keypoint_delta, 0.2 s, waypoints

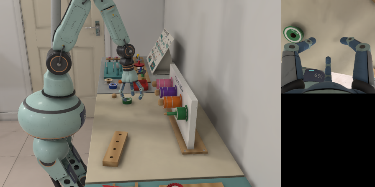R -38 642 1507, 14 99 -5, 0 -5 -100, 74, tips 0 -45 146, 39 22 147, -39 23 147. Base. Camera 729, 0 38 92, 100 -1 0

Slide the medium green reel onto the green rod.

R493497562477499513483505504t500500500i500500500m500501500
